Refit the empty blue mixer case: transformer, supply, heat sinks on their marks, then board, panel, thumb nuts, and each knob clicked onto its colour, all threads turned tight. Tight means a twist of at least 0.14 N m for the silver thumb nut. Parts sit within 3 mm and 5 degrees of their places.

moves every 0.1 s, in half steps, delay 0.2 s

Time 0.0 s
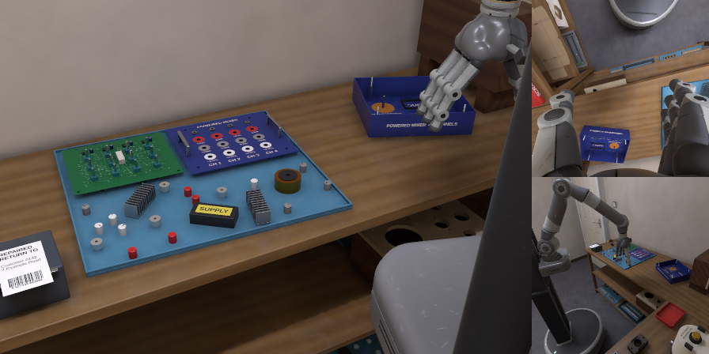C533 R601621500500600500401500484152t500408676i530590678m500590678r470590678e588497419

hold
R487506495
R467516484
R439528471
R417540460
R402548453
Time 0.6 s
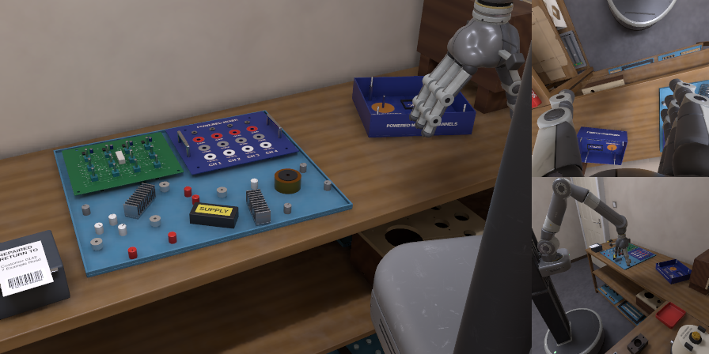C533 R596624498500600500401500484152t500408676i530590678m500590678r470590678e587497419

R395552448
R399550451
R409544455
R429534464
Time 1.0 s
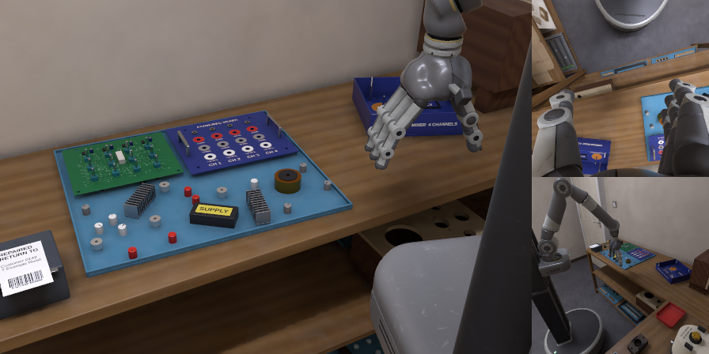C533 R574635487500600500401500484152t500408676i530590678m500590678r470590678e580496418

R451524475
R474514486
hold
hold
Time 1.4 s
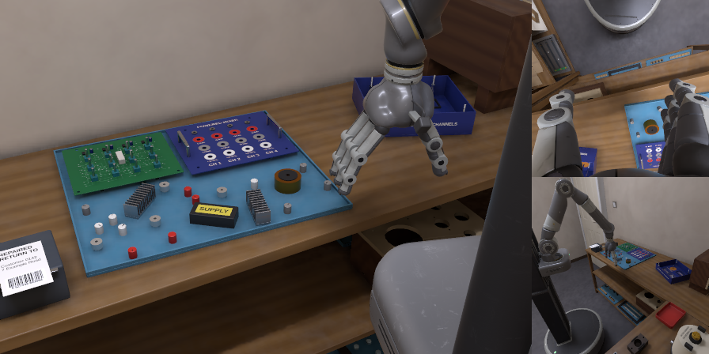C533 R560642481501600500401501484152t500408676i530590678m500590678r470590678e574497419

hold
hold
B500500499
B503500493
B507500483
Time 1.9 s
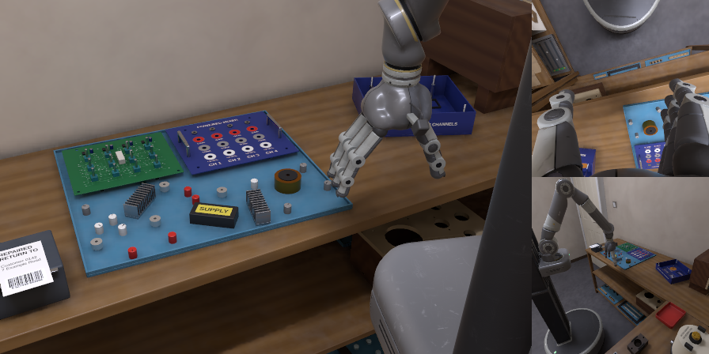C533 R559642480500600500401500484152t500408676i530590678m500590678r470590678e573497419

B511500471
B515499460
R503500501 B519499450
B522499443
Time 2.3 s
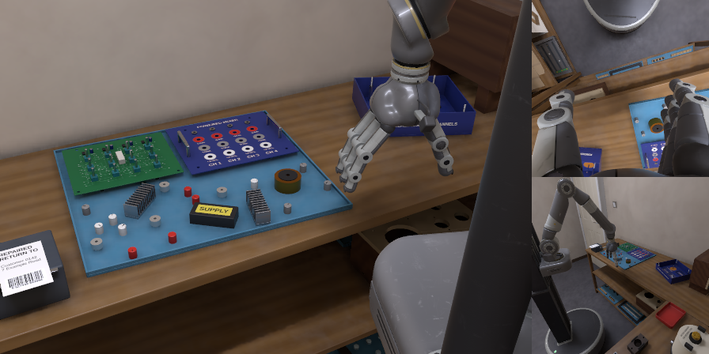C533 R565642484500600500401500489152t500408676i530590678m500590678r470590678e576497422

B524499436
B526498430
B528498426
R503500501 B529498425
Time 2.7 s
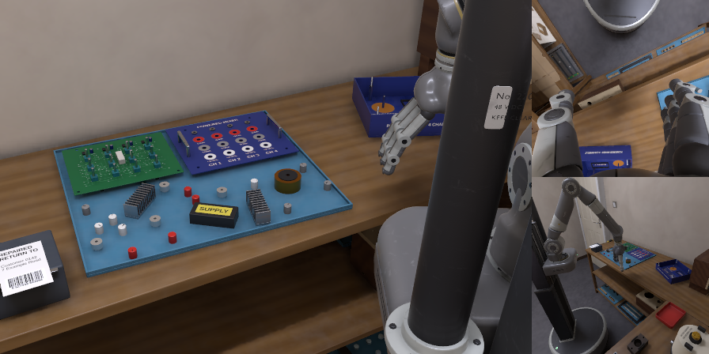C533 R587642495500600500400500506152t500408676i530590678m500590678r470590678e587497432

B529498425
B529498425
B527498428
B525498434
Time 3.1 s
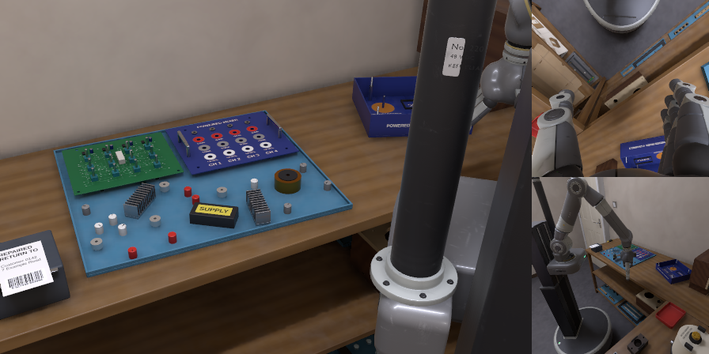C533 R619642503500600500404500530152t500408676i530590678m500590678r470590678e605497442

B523498441
B520499448
R498500501 B517499457
B513499466
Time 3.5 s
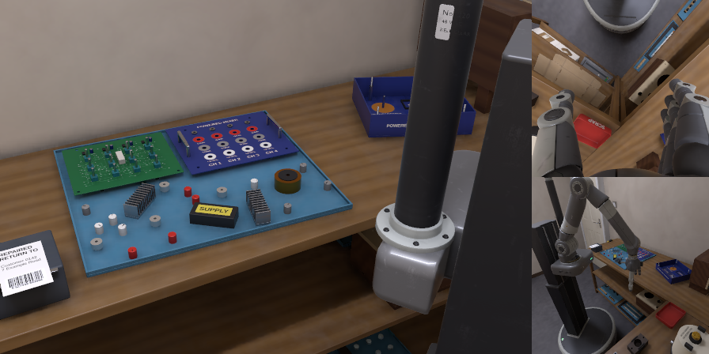C533 R649642504500600500413500549152t500408676i530590678m500590678r470590678e622497447

B508499477
B504499489
R497498499 B502499500
B503499510
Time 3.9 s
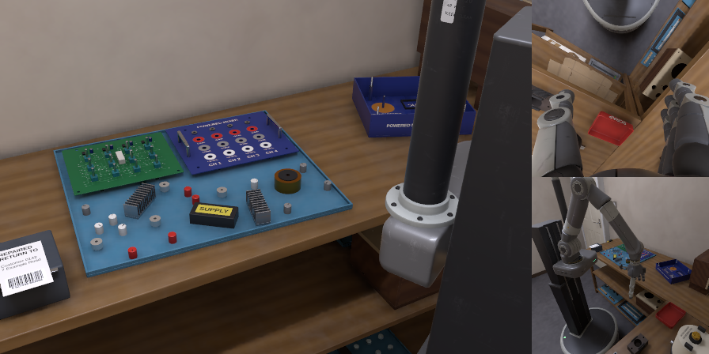C533 R664642502500600500419500558152t500408676i530590678m500590678r470590678e631497448

R498500501 B506500520
B509500530
R498500501 B512500540
R498500501 B515500549
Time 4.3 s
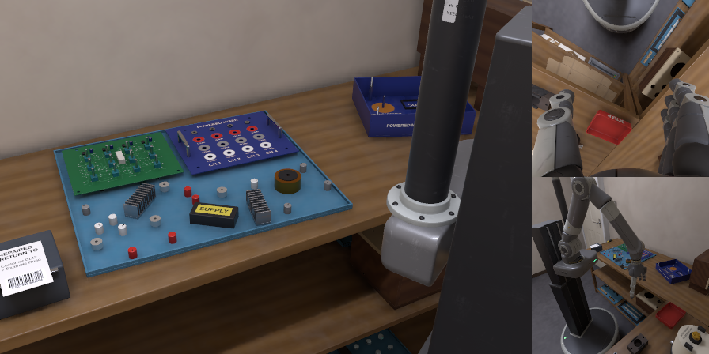C533 R662642505500600500417500556152t500408676i530590678m500590678r470590678e630497450

R498500501 B517500557
B519501564
B521501570
R498500501 B522501575
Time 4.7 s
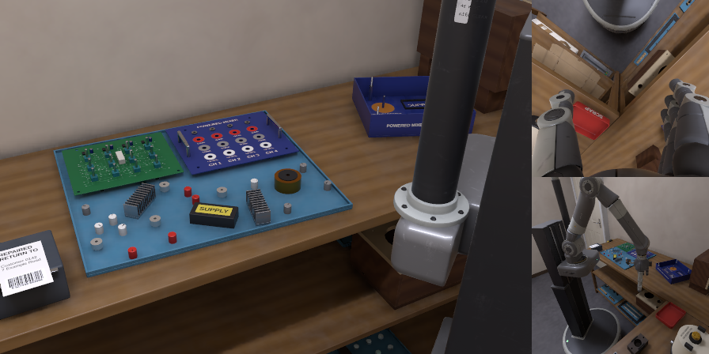C533 R649642519500600500410500544152t500408676i530590678m500590678r470590678e625497460

B523501579
B524502582
B524502583
B524502582
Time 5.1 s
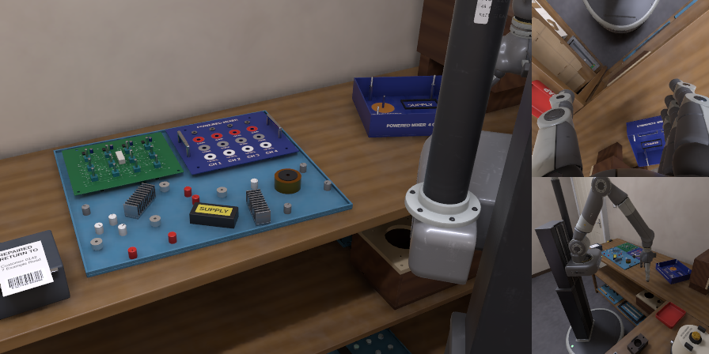C533 R626642537500600500403500524152t500408676i530590678m500590678r470590678e615497474

B524502580
B524502577
B522502572
B520502566
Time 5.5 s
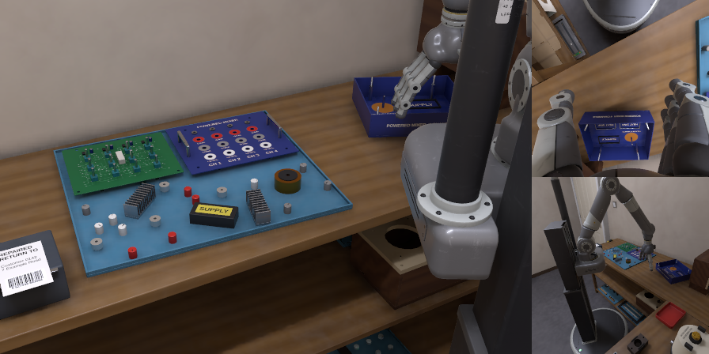C533 R596642549500600500400500499152t500408676i530590678m500590678r470590678e601497486

B518501559
R502500499 B515501550
B513501542
B510501533
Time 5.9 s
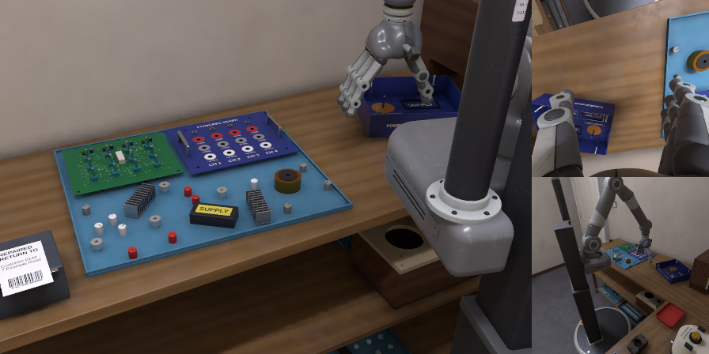C533 R569642554500600500402500479152t500408676i530590678m500590678r470590678e587497494

B507501523
R503498501 B505501513
hold
R503500501
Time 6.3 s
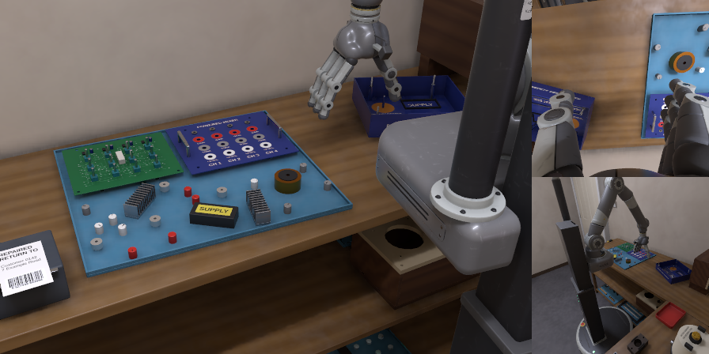C533 R554642555500600500405500468152t500408676i530590678m500590678r470590678e579497496

hold
hold
hold
B500500500
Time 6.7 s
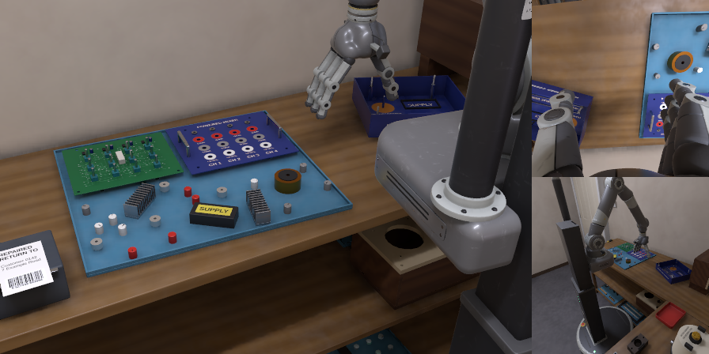C533 R554642555500600500405500468152t500408676i530590678m500590678r470590678e578497497

R500498500e501504494
Re504510488
Re508516483
Re508518480
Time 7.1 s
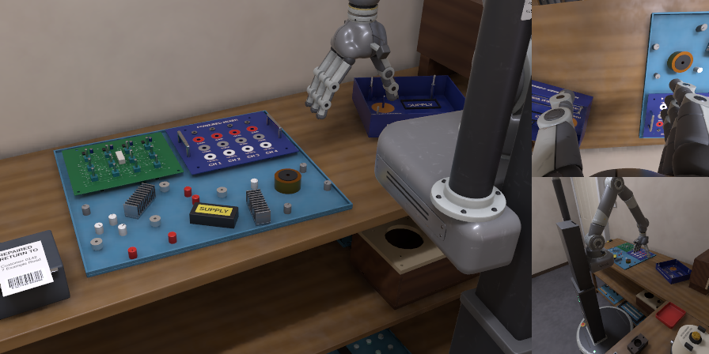C533 R554642555500600500405500468152t500408676i530590678m500590678r470590678e578497496

Re507520478
Re506520481
R500500500e505516487
Re503510493
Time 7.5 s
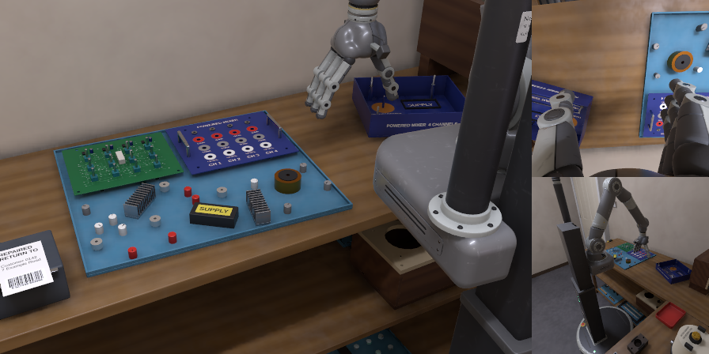C533 R554642555500600500405500468152t500408676i530590678m500590678r470590678e580501492

hold
hold
R494484495500512500500t500502500i500498500m500498500r500498500
R485474489500526500500t500511500i500489500m500489500r500489500
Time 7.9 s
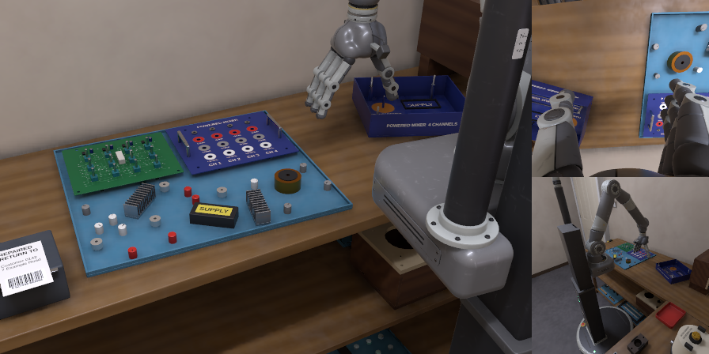C533 R554642555500600500405500468152t500408676i530590678m500590678r470590678e581503490

R471490479500550500500t500512500i500488500m500488500r500488500
R459518472500572500500t500510499i500490499m500490499r500490499
R454532468500580500500t500508499i500490499m500490499r500490499
R452532465500582500500t500507500i500489500m500489500r500489500
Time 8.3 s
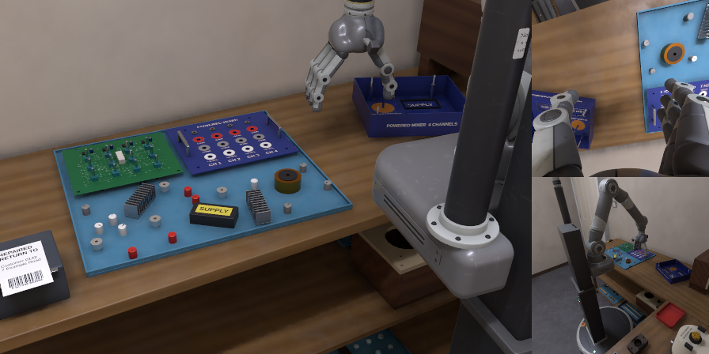C533 R550639552500600500401500489140t500417677i530580679m500580679r470580679e580502487

R452530465500582500500t500506500i500488500m500488500r500488500
R452532465500584500500t500507500i500488500m500488500r500488500
R452534465500586500500t500508499i500488500m500488500r500488500
R449532464500588500500t500508499i500488500m500488500r500488500
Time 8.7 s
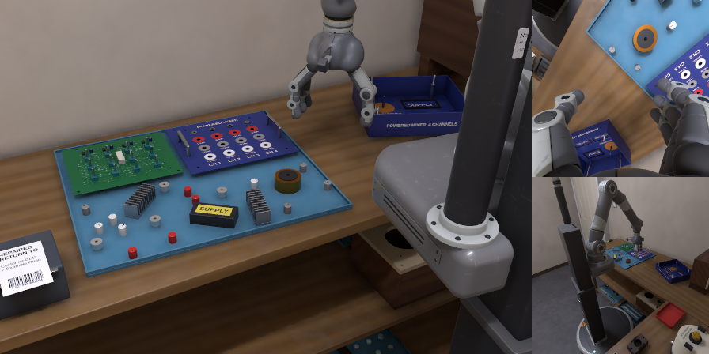C533 R540646545500600500413500550118t500425676i530567678m500567678r470567678e571504486

R448534463501590502500t500509500i500488500m500488500r500488500
R448534463501592502500t500510500i500489500m500489500r500489500
R450534462500592500500t500511500i500495500m500495500r500495500e438520477
R452530465500584500500t500511500i500496500m500496500r500496500e440520473
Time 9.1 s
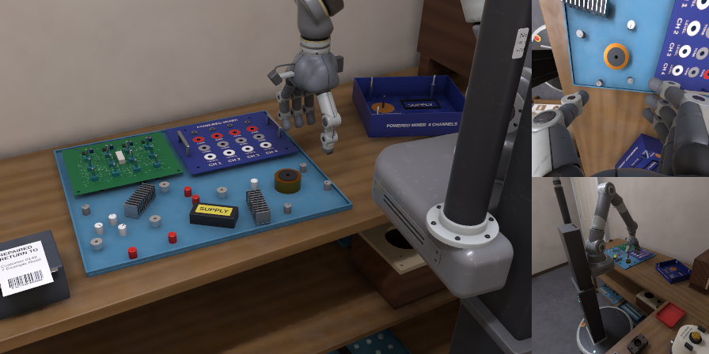C533 R528654537501600500464500593095t500434676i530552678m500552678r470552678e560507484

R459528472501568502500t500511500
R477530484501542502500t500510500
R490528492500520500500t500506500i500495500m500495500r500495500
R496514498500508500500t500501500i500499500m500499500r500499500
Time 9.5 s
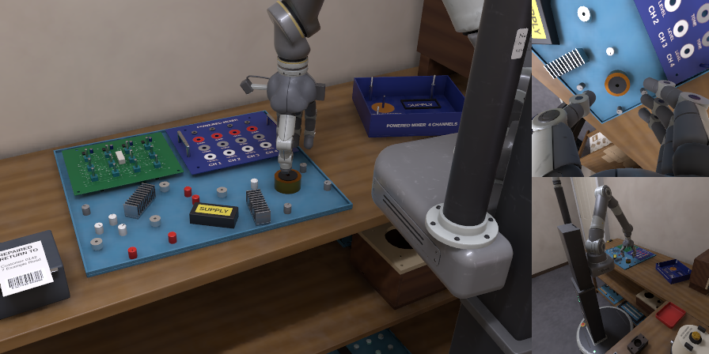C533 R518661530500600500527500596076t500446676i530546678m500546678r470546678e547511480

Rt500506500i500497500m500497500r500497500
Rt500502500i500501500m500501500r500501500
hold
hold
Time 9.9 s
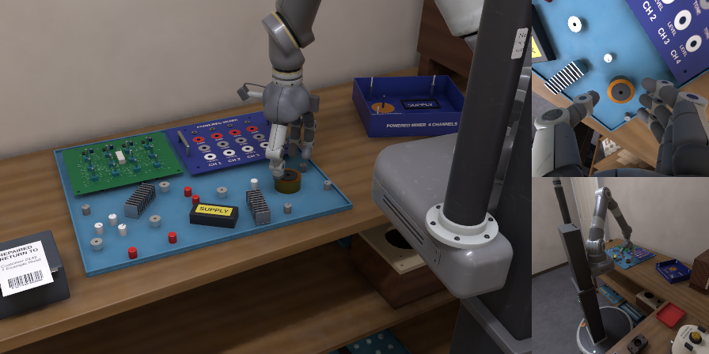C533 R516664528501600500536500593068t500452676i530543678m500543678r470543678e544514480

R506524501501500502500i500501500m500501500r500501500
R510546500t500501500i500499500m500499500r500499500
R507550503t500505499i500497500m500497500r500497500
R503540501t500502500i500498500m500498500r500498500
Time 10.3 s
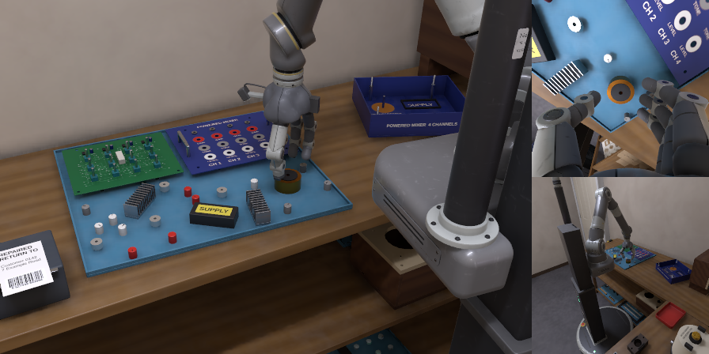C533 R517666529500600500536500593067t500454676i530544678m500544678r470544678e543515481

R501522497t500506499i500497500m500497500r500497500
Rt500499500i500500499m500501500r500501500
Rt500499500i500501500m500501500r500501500
Rt500504500i500496500m500496500r500496500
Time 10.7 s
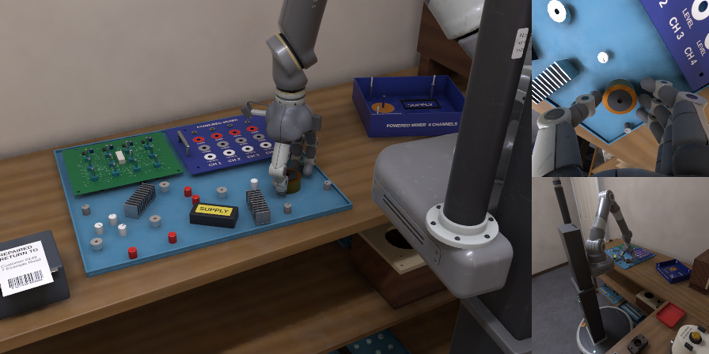C533 R518675529500600500536500593062t500457676i530542678m500542678r470542678e540519486

Rm500495500r500495500
Ri500495500m500495500r500495500
Rt500499500i500495500m500495500r500495500
R501500502i500495500m500499500r500495500
Ri500495500r500495500
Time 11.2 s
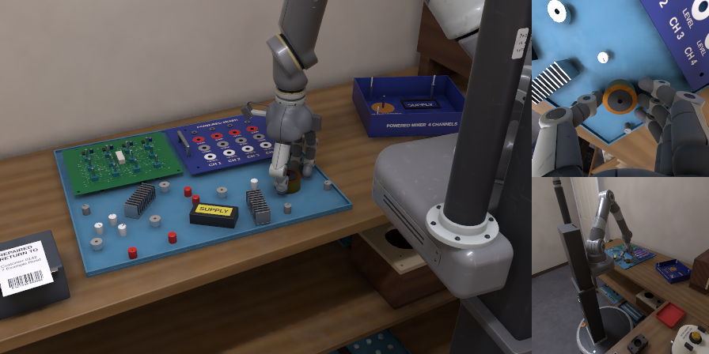C533 R518675529500600500536500593056t500459676i530538678m500538678r470538678e540519486

Ri500495500r500495500
Ri500495500r500495500
Ri500495500r500495500
Ri500495500r500495500
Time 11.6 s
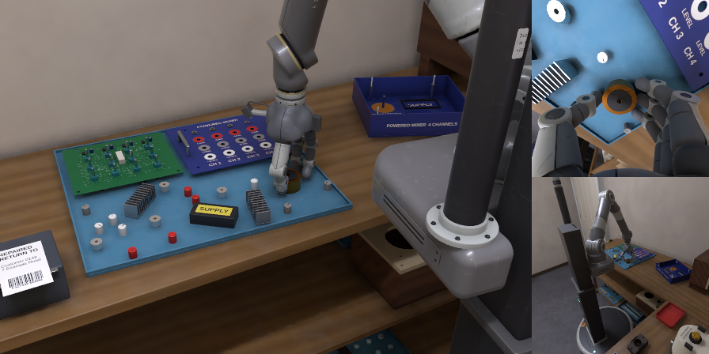C533 R518675529500600500536500593057t500458676i530532678m500538678r470532678e540519486

Ri500495500r500495500
Ri500495500r500495500
Ri500495500r500495500
Ri500495500r500495500
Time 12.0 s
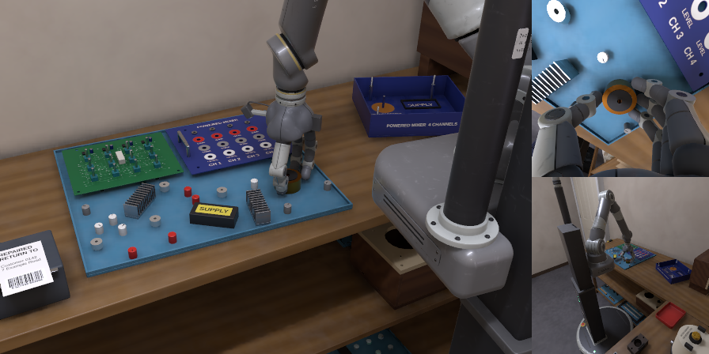C533 R518675529500600500536500593057t500458676i530526678m500538678r470526678e540519486

Ri500495500r500495500
Ri500495500r500495500
Ri500495500r500495500
Ri500494500r500494500
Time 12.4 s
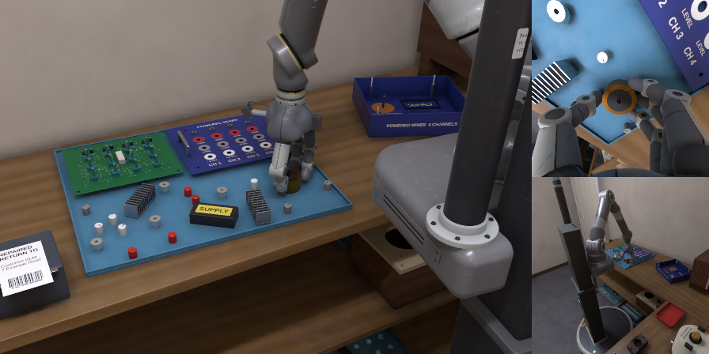C533 R518675529500600500536500593057t500457676i530520678m500538678r470520678e540519486

Ri500494500r500494500
Ri500493499r500493499
Ri500492499r500492499
Ri500492499r500492499
Rt500501500i500492499r500492499
Rt500501500i500496498r500496498
Rt500514498i500491496m500493499r500491496
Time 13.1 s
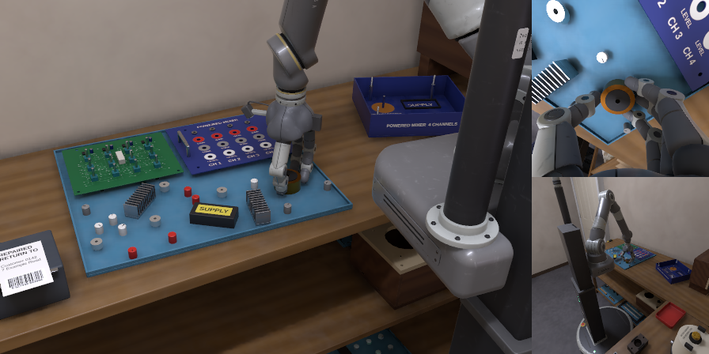C533 R518675529500600500536500593059t500455676i530515680m500537678r470514680e540519486

Rt500528493i500485493m500486497r500485493
Rt500538488i500480490m500482495r500480490
Ri500480491m500486496
Ri500480491m500485496r500480491
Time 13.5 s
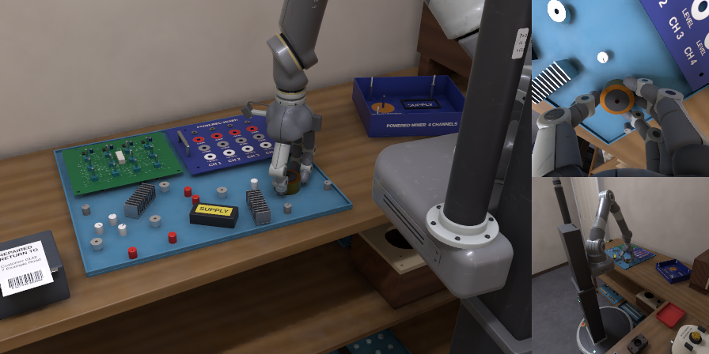C533 R518675529500600500536500593053t500456676i530513679m500533678r470512679e540519486

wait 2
R502476503
R506450508498502501500
R516426523500512500500
R532414543500526500500
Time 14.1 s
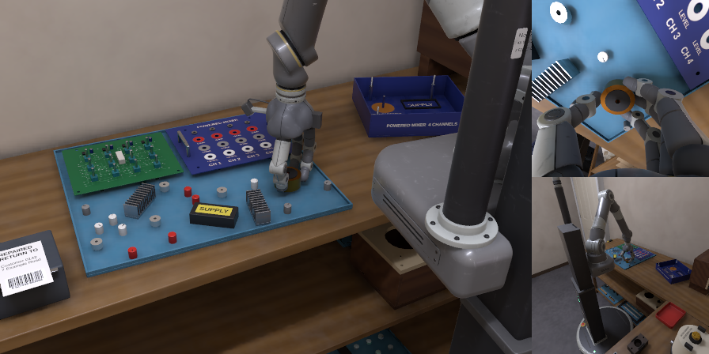C533 R518672529500600500536500593052t500457675i530513678m500532677r470511678e541518485

R547434569500540500500
R565462591500550500500
R572484601500554500500
R573494603500558500500
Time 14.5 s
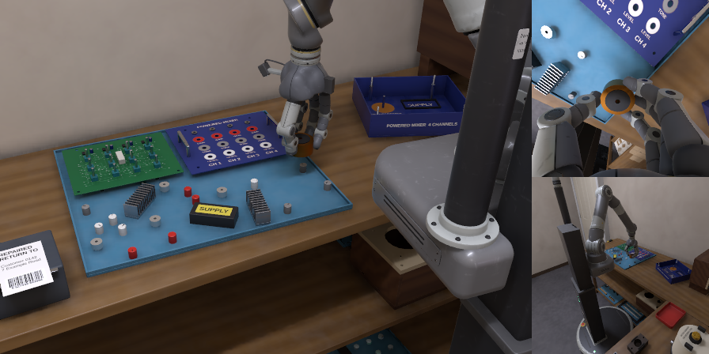C533 R527657541500600501557500582052t500457675i530513678m500532677r470511678e549511481

R574498602500558500500
R574498602500556500500
R573498603502556499500
R572498601502556499500
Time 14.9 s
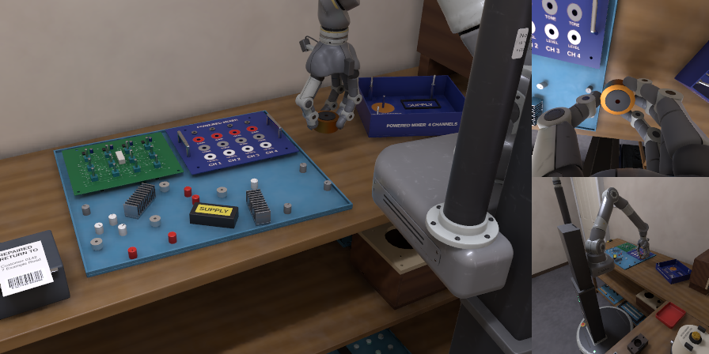C533 R543656564500600500587500550052t500458675i530513678m500532677r470511678e550516492

R573496600502556499500
R574496602502558499500
R574498602503556501500
R572498601503556501500
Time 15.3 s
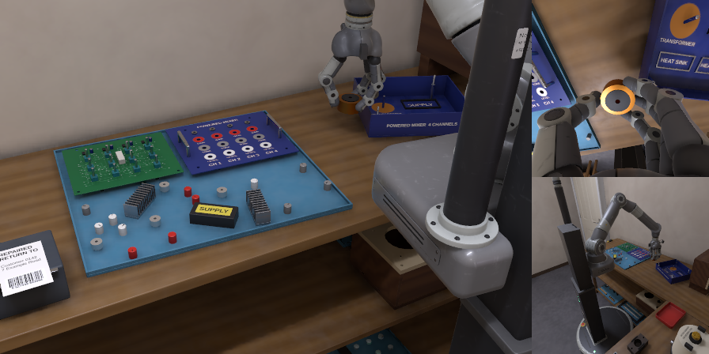C533 R559656587500600500600500508052t500458675i530513678m500532677r470511678e550526506

R572498601503556501500
R572498599502556499500
R565506589502550499500
R552514573503540501500
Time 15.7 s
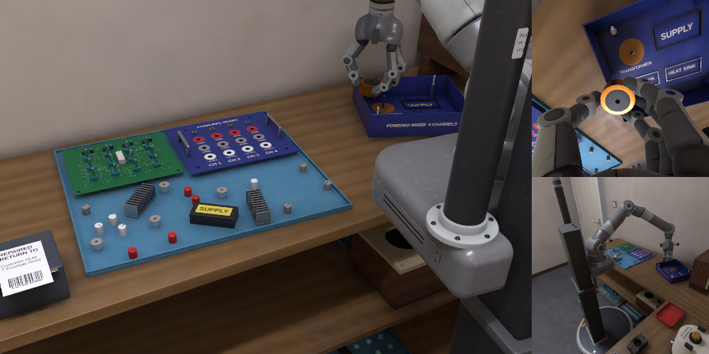C533 R576656609500600500593500464052t500458675i530513678m500532677r470511678e554540522

R532522543503524501500
R512524518503510501500
R501516504
hold
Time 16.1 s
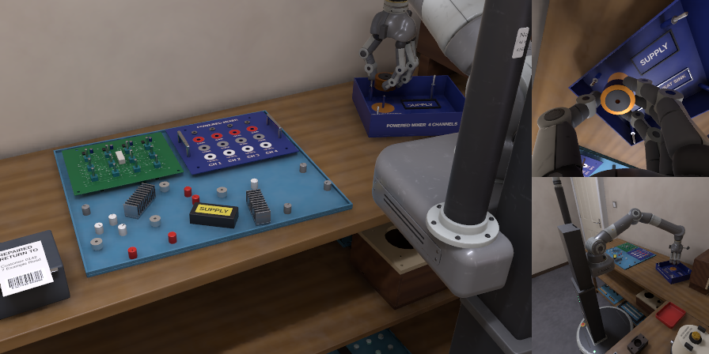C533 R586660623501600499581499441052t500458675i530513678m500532677r470511678e561555533

R499498498
R499498498
hold
hold
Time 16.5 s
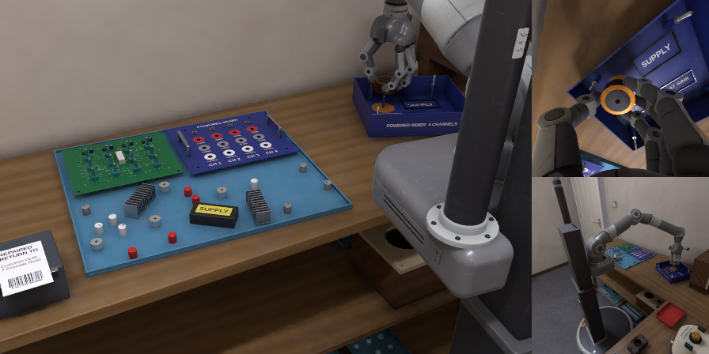C533 R586662623501600500581500441052t500458675i530513678m500532677r470511678e561556534

hold
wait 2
R500508493501500497500
R501520487502502496500
R499522491
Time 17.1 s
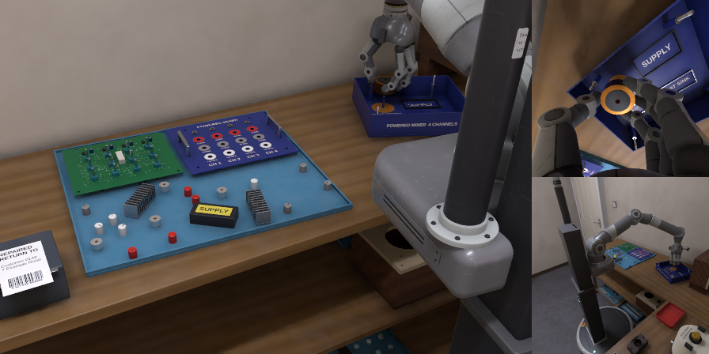C533 R586662623501600501581500441052t500458675i530513678m500532677r470511678e561556534

R501516497
hold
R501500497
hold
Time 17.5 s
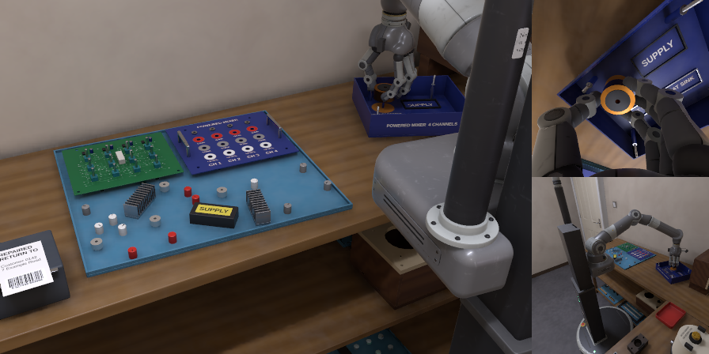C533 R586667621502600501580499440052t500458675i530513678m500532677r470511678e559557534

R500498500
R500500500
R500512500
R500524500500498500500
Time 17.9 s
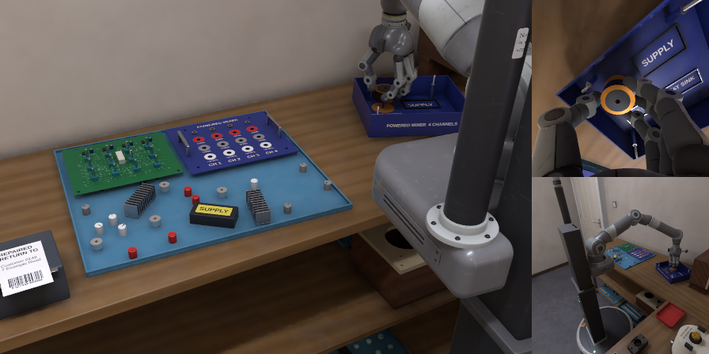C533 R586668621502600501580499440052t500458675i530513678m500532677r470511678e559557534

R500530500
R500528500t500527493i500485494m500488497r500485494
R500516500t500509498i500495498m500496499r500495498
R500504500t500499500i500501500m500501500r500501500
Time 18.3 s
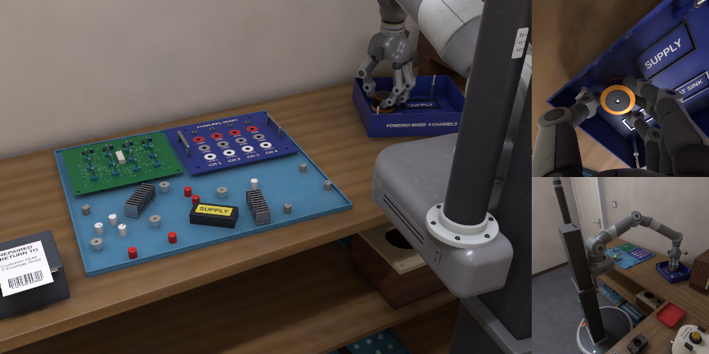C533 R585673621502600501581499441052t500458675i530513678m500532677r470511678e559560535

R497504499t500498500i500502500m500502500r500502500
R496502498t500497500i500503500m500503500r500504500
R496500498t500496500i500504500m500504500r500505500
R496498498t500490500i500518499m500510500r500518500
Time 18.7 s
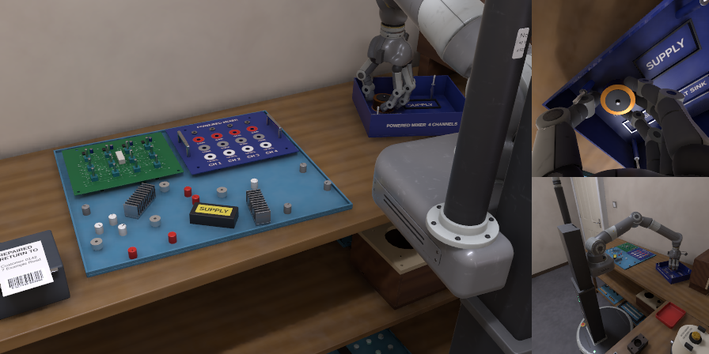C533 R585674622502600501581499441056t500455675i530515679m500535677r470512678e560562535

R499490498t500493500i500530498m500508500r500530499
R500482500t500498500i500531497m500503500r500532498
R499464498t500503501i500514500r500516500
R493448490499496498500t500505501i500497501m500496501r500498501
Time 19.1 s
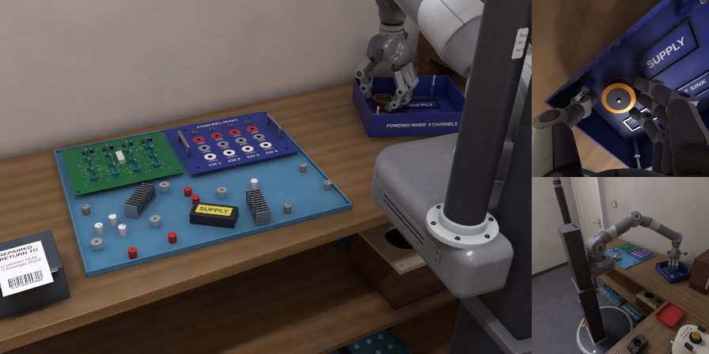C533 R585673621502600501581499441072t500448675i530536678m500543677r470534678e559561535

R475432471499486498500t500512501i500490502m500496501r500496501
R455430448497476499500t500511500i500495500m500495500r500495500
R435452426498466497500t500505500i500496500m500496500r500496500
R421480409498458497500i500499500m500499500r500499500e446436428
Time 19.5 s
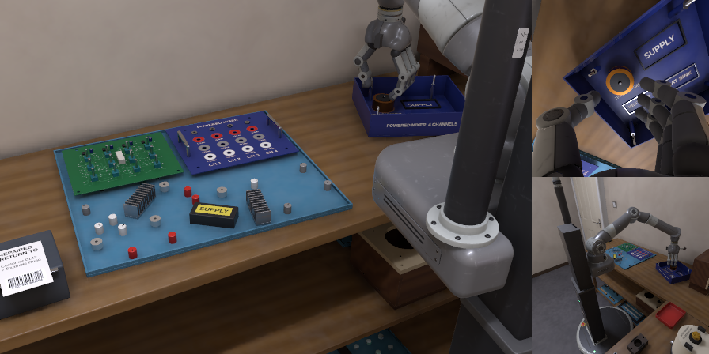C533 R581661617503600502585499447061t500455676i530539678m500539678r470540678e557552531

R414496402496454498500t500507498i500495499m500496499r500496499
R415500401497454495500t500503500i500498500m500499500r500498500
R417502399497454495500t500507499i500497500m500496500r500496500
R415500401498454497500t500499500i500501500m500501500r500499500
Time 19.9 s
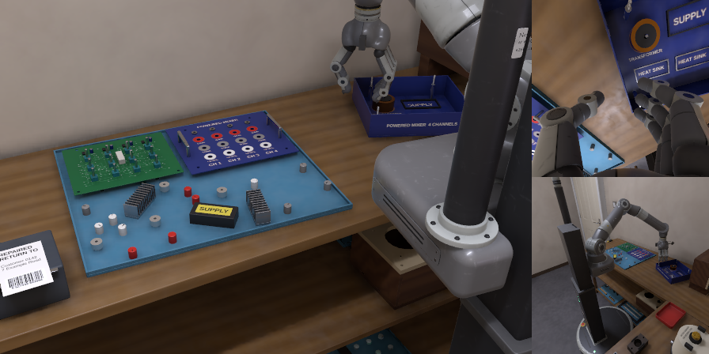C533 R564656597504600502597496477051t500461675i530536678m500536678r470537678e547537515

R415500401498454497500t500499500i500501500m500501500
R416500402498456497500r500501500
R415502403498456497500
R416500402498456497500
